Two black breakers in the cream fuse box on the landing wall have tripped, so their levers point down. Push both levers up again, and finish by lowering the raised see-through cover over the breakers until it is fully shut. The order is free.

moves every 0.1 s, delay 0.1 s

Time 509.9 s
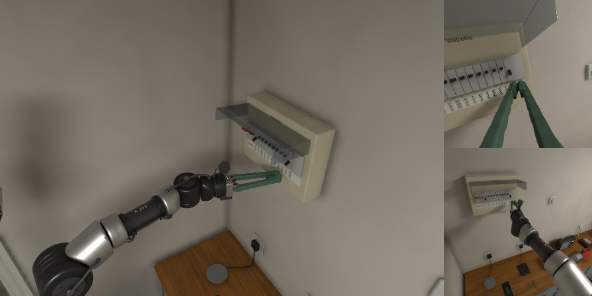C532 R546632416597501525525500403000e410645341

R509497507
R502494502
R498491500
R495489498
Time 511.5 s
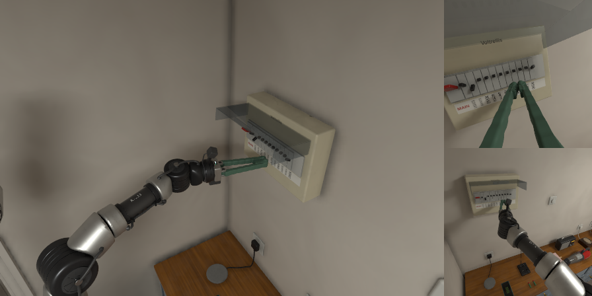C532 R535630432596500527527500404000e410647346

R477508544
R485505540
R494502531
R503500518
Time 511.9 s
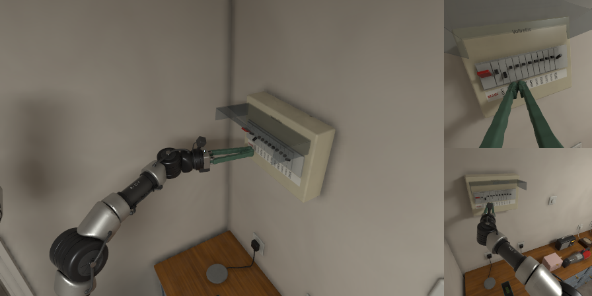C532 R527632450596501527527500404000e411651359

R507498509
R504494503
R499491499
R495488497
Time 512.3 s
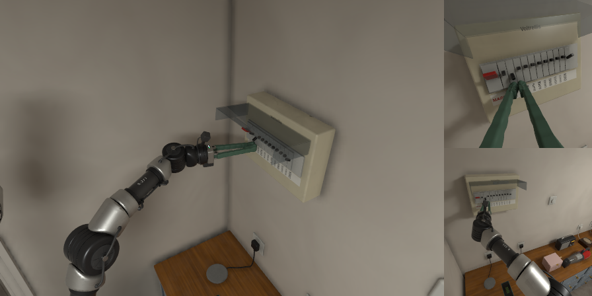C532 R531631454596501527527500404000e414655366

R494487496
R493484496
R492481495
R491480494
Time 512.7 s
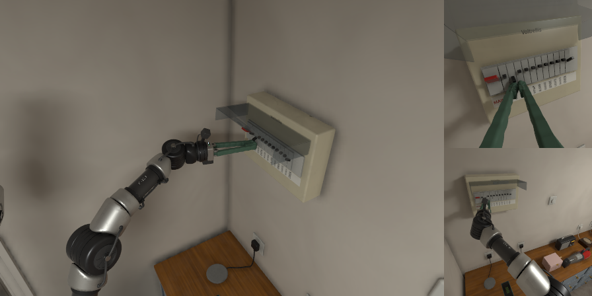C532 R530628454596502527527500404000e415655366

R491489495
R488497493
R481498489
R476501486
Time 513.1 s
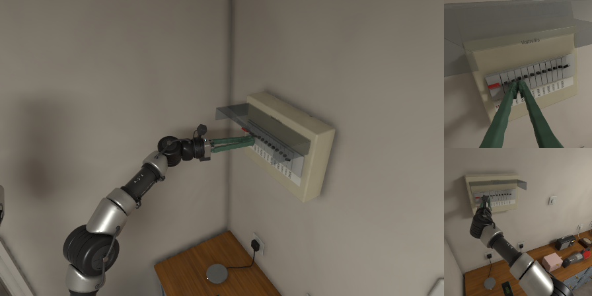C532 R527624452596501527527500404000e414654364

R479505488
R486505493
hold
R496500498
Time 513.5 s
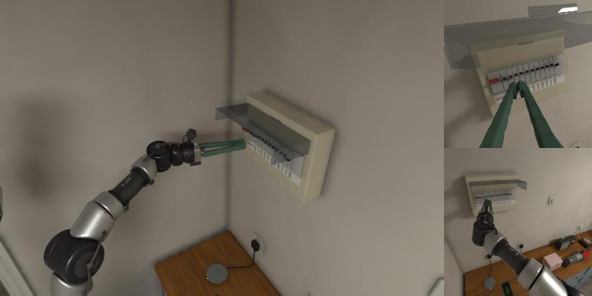C532 R520625448596500527527500404000e409650357

hold
hold
hold
R487493493500500498500
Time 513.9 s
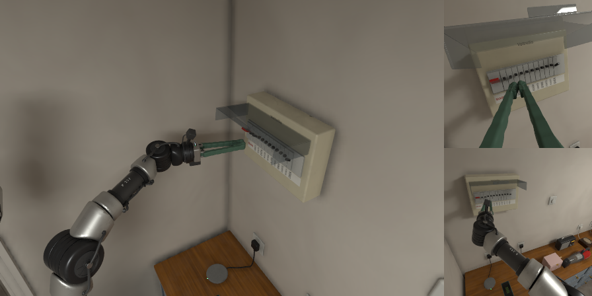C532 R520625448596500527527500404000e409650357

R476485486501500495500
R467478481502500494500
R467475482502500493500
R468471484502501492500
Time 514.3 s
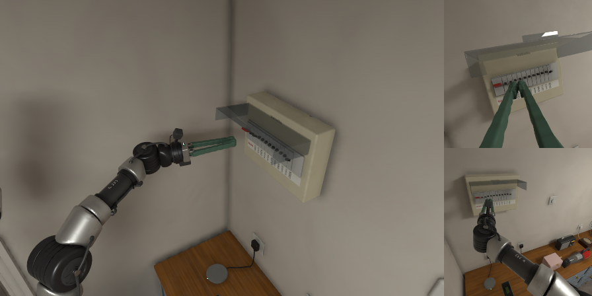C532 R511618442596493527527500404000e405647350

R468465485502501492500
R472459488502500492500
R482457493502500492500
R495461500502500494500
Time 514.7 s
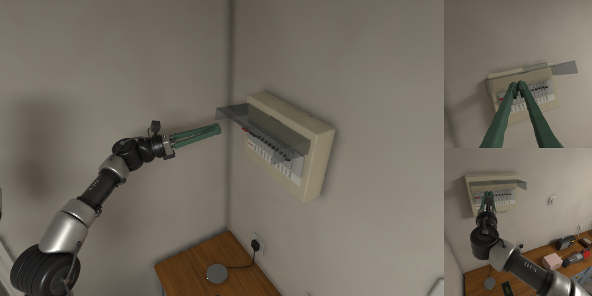C532 R499603437595481527527500404000e401645342

R505466505502500495500
R512476509
R517488513500500497500
R517503515500500498500
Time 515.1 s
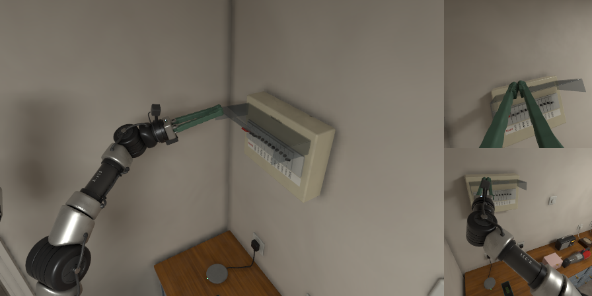C532 R503590440594476526527500404000e403647350

R513514513e514514532
R504522506500500501500
R497526500500500502500
R496532497499500504500
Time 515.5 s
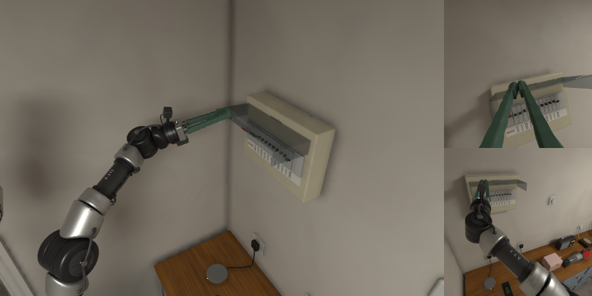C532 R508596445593476526527500404000e405649357

R497535497498500505500
R497538498498500506500
R498539499498500507500
R502540501498500507500
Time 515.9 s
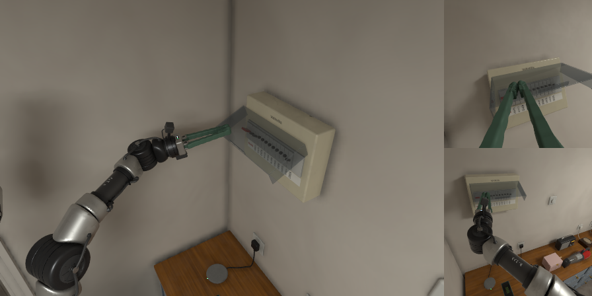C532 R508611445595483527527500404000e403647351

R505539502498500506500
R507534504499501506500
R508530505499501505500
R509526506499500504500
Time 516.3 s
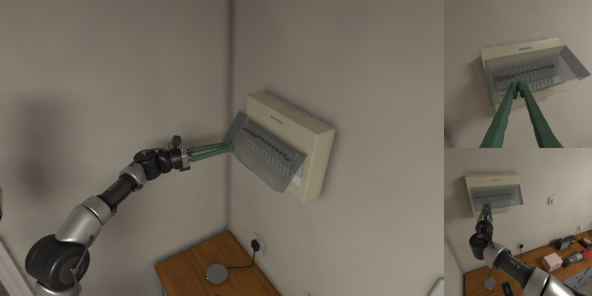C532 R512627446596491526527501404000e403647351

R510522505499500504500
R509517504499500504500
R507514505499500503500
R506511504499500502500
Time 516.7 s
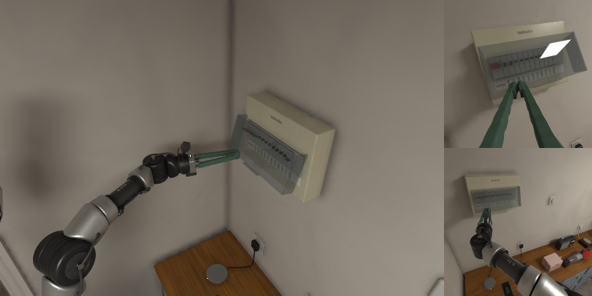C532 R517636449596497527527501404000e404648355

R506509503499500502500
R505508503
R504506502500500501500
R503504501
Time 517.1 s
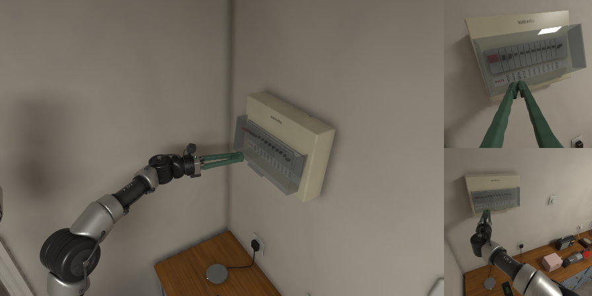C532 R520640451596500527527500404000e406650358

R502503501
R502502502
R502501502
R502500502
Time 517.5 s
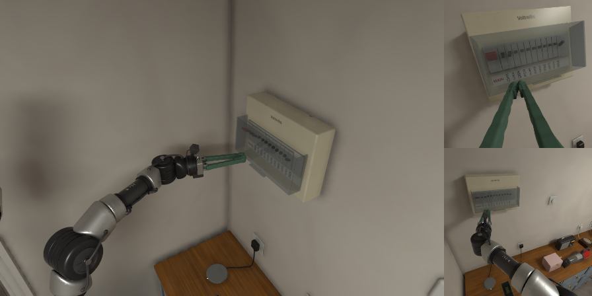C532 R522641452596500526526501404000e407651360

R504500503
R505500504
R506500504
R505499504
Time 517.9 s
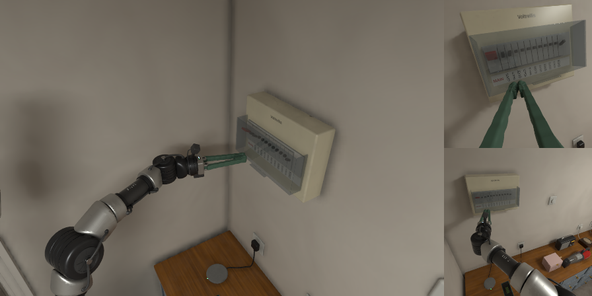C532 R523641453596500526526500404000e408651361

hold
hold
R491500496
R477502489500500500500
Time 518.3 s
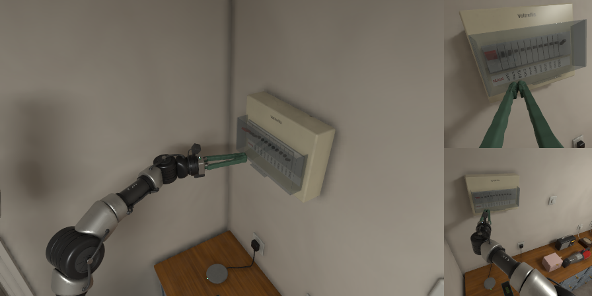C532 R523641453596500527527500404000e408651361

R462504482
R453504478500500500540
R455506480500500500540
R459507482500501500540
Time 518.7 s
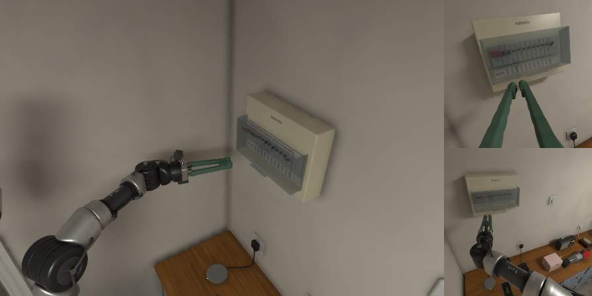C532 R508643446596500527527501404016e402647350

R464506485500501500540
R471503488500501501540
R482503492500501501536
R489502495
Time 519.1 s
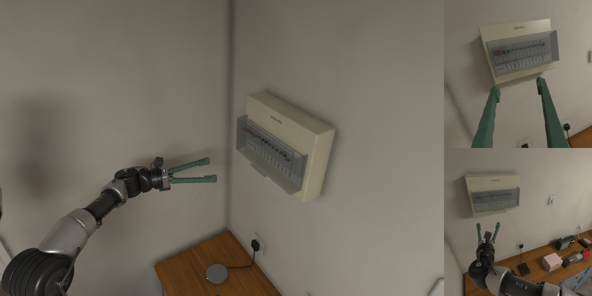C532 R494645441596500527527501404092e399644339

hold
hold
hold
hold
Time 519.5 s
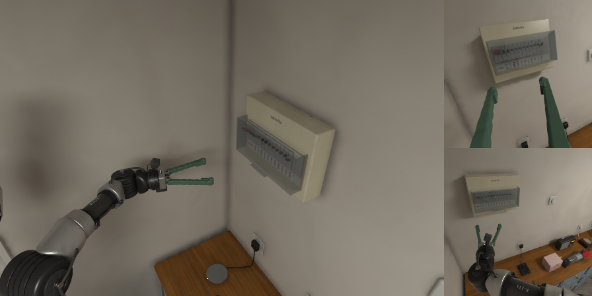C532 R493646440596500526526501404096e399644337

hold
hold
hold
hold
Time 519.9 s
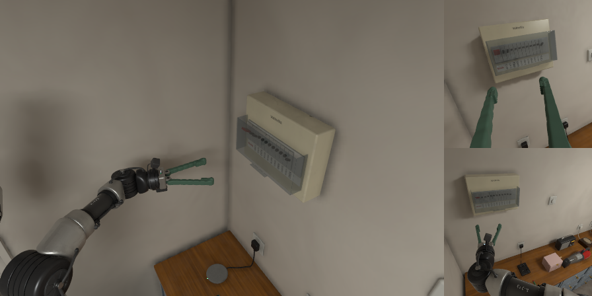C532 R493646440597500526526501403096e399644338

hold
hold
hold
hold
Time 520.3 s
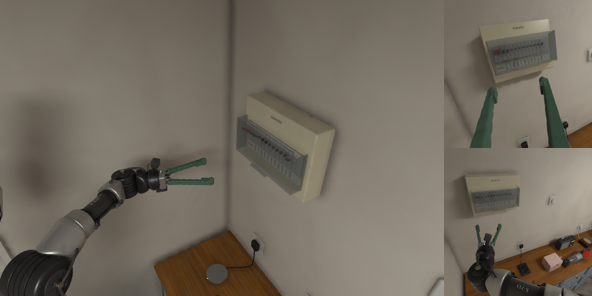C532 R493646440597500526526501403096e399644338

done
